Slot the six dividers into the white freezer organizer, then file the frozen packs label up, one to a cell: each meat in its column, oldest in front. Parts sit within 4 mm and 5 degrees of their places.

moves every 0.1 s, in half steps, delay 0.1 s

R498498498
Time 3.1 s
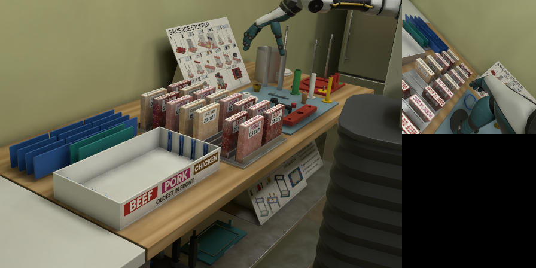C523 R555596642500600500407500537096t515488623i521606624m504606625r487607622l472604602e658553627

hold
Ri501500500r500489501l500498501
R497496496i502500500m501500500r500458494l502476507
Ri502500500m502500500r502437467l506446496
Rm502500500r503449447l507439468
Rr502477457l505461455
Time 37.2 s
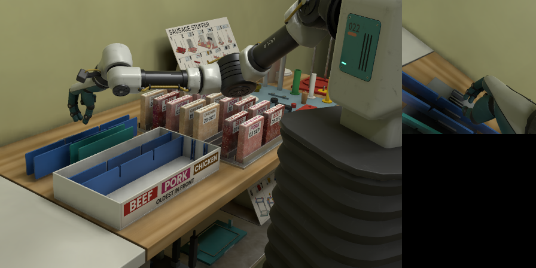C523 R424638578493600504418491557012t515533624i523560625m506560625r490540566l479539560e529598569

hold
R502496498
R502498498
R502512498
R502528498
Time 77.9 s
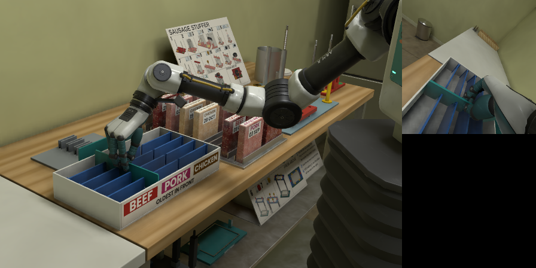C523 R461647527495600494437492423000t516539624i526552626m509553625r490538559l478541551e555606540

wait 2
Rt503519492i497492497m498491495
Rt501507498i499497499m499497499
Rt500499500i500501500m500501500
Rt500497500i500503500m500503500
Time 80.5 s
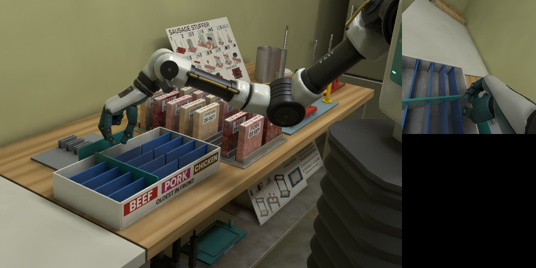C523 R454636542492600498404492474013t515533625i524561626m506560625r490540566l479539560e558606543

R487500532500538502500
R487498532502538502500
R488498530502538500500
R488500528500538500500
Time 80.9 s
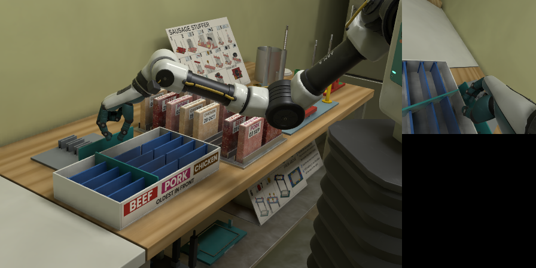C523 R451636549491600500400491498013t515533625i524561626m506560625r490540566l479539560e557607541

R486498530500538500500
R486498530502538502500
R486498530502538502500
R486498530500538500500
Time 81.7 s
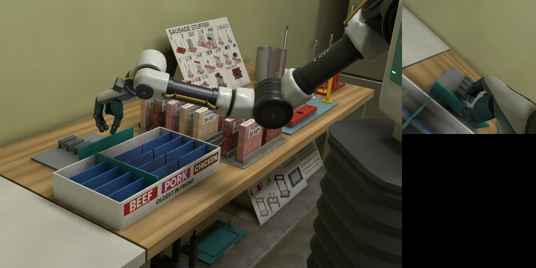C523 R445638563493600504415492552013t515533625i524561626m506560625r490540566l479539560e548603533

R499498508500512502500
R501494504502506502500
hold
hold
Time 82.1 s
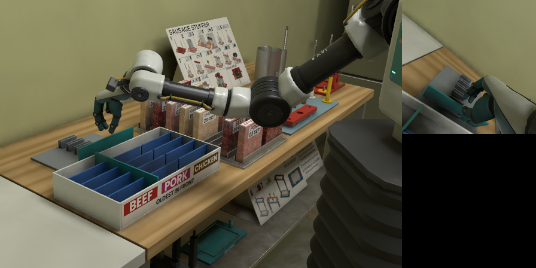C523 R444638564493600505418491557013t515533625i524561626m506560625r490540566l479539560e546602532

hold
R504508497
R504518497
R504526499
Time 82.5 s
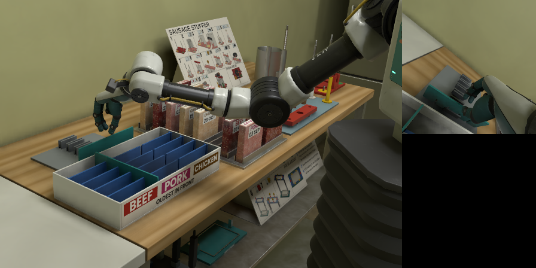C523 R444640564493600505418491557013t515533625i524561626m506560625r490540566l479539560e547603532

R502526500
R504524497
R504516497
R502508498
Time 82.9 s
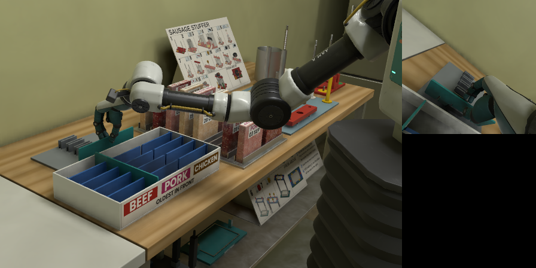C523 R444645564493600505418491556013t515533625i524561626m506560625r490540566l479539560e547603531

R502500498
hold
hold
Rt500506500i500494500m500495500
hold
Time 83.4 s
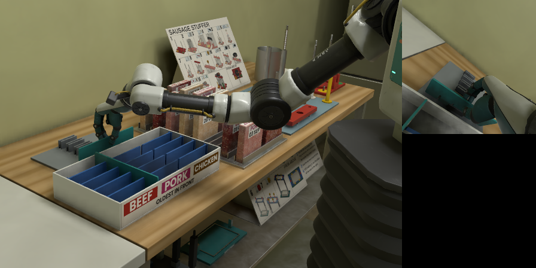C523 R444646564493600505418491556011t515534625i524560626m506559625r490540566l479539560e547603531

Rt500506500i500493500m500495500
Rt500506500i500493500m500495500
Rt500501500m500495500
R502494500t501509497i498495498m499497498r500500499l500500499
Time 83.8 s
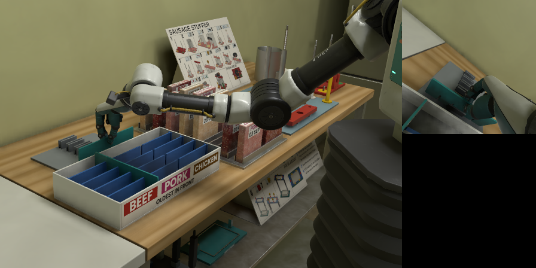C523 R444646564493600505418491556001t515538626i525553627m507554626r490540566l479539560e547603531

R502490498t502519492i497492496m499494496r500500497l501500498
R502478498t503527487i497490494m499491494l501500497
R502460498t503525489r500500497
R504430499i497487495m499488494r500500497l501500497
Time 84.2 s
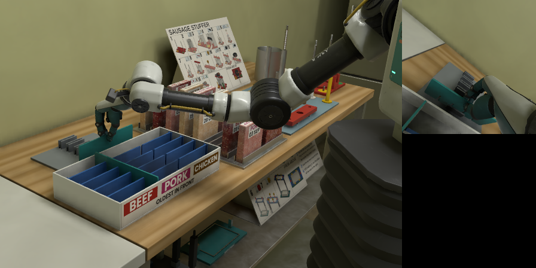C523 R444642564493600505418491557000t515541624i524554625m506554625r490540563l479539557e547603531

R504406499r500500497
R506404497r500500497l501501498
R509418495500498498500r500500497l500500498
R515448494500490498500
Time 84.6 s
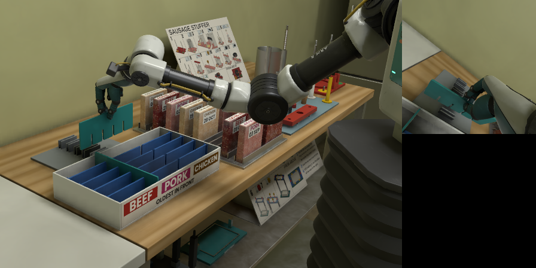C523 R445625564493600505418491556000t515540624i525553626m506554625r490540560l479539554e545600534

R519470495500478500500r500501497l500500498
R525488494502470500500
R529490492502464500500
R531494489500462500500r499501499l500501499
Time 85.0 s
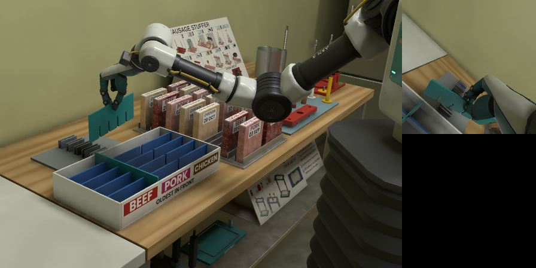C523 R449621563492600505410491542000t515540624i525553626m506554625r490540557l479539552e549601539

R533496489500460500500
R533498489500460500500
R533496489500462502500r500502499l500501499
R533496489500462502500
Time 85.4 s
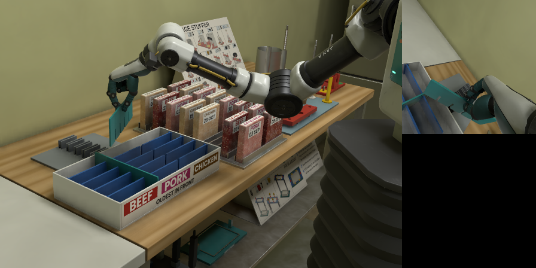C523 R456621561491600503401490511000t515540624i525553626m506554625r490542557l478541551e560602552

R535496489500462500500
R535496489500462500500
R533496489500462500500
R533498489500462500500
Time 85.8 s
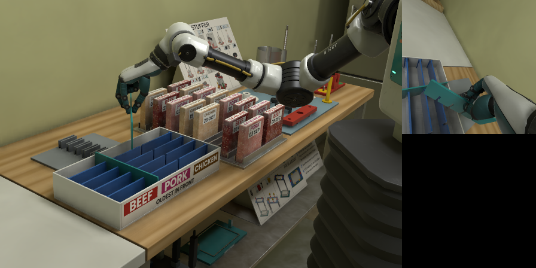C523 R462621558490599501402490483000t515540624i525553626m506554625r490543556l478541551e568597563

R533498491502462500500
R533496489502462500500
R531496489500462500500
R533498489500460500500
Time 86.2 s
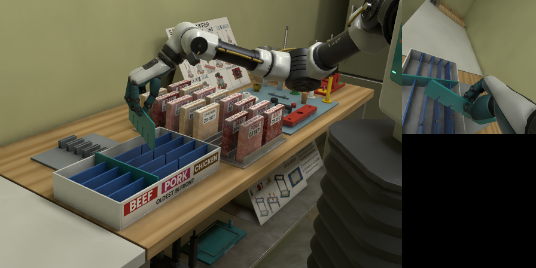C523 R469621556490599500410491456000t515540624i525553626m506554625r490543556l478541551e574590572

R533498491500462500500
R533498491500462500500
R531496489500462500500
R527496490500462500500t504524490i496487494l500501500
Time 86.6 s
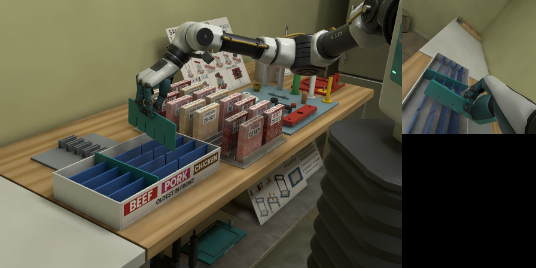C523 R476622554490599497426491433000t515540624i525553626m506554625r490543556l478541551e576582578

R523498492502464500500
R519502493502472500500
R517506493500482500500
R513512494500490500500
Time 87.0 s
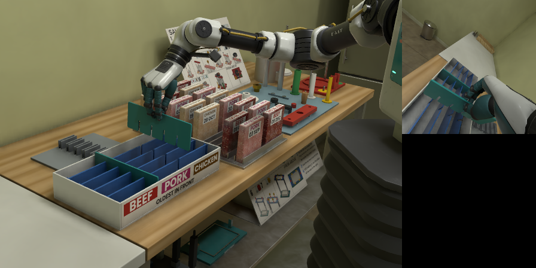C523 R479622553490599496441491420000t515540624i524552625m506554625r490543556l478542551e576580579

R510516497
R506512497
R502502498
hold
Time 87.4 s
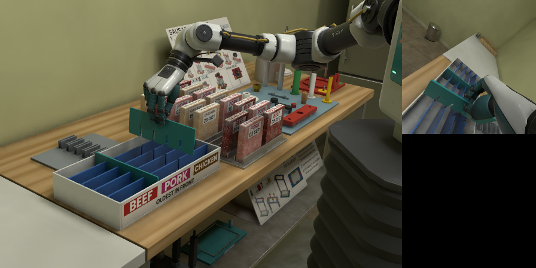C523 R481626553490599496443491418000t515540624i524552625m506554625r490543556l478542551e577581579

hold
hold
hold
R500498498
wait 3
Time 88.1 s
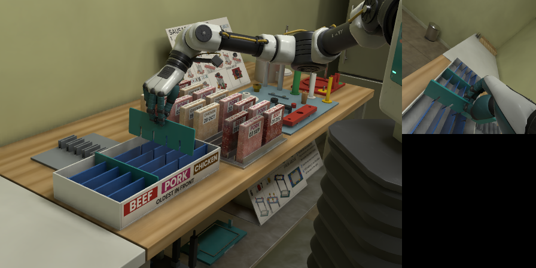C523 R481626553490599496443491418000t515540624i524552625m506554625r490541556l478542551e576581579

Rr500497501
hold
hold
Rr500498501
Rr500498502
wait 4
R501500496500504502500
R501504496501506504500
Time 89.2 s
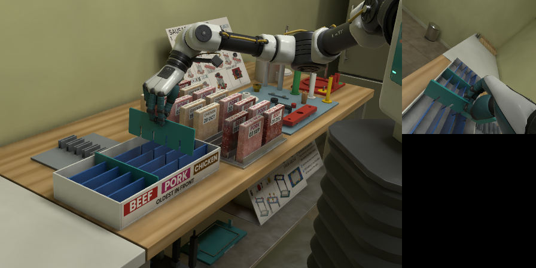C523 R480626553490599496442491419000t515540624i524552625m506554625r490538559l478542551e577581579

R502506498501506504500
R502506498499506504500
R502510498
R502514498500502500500
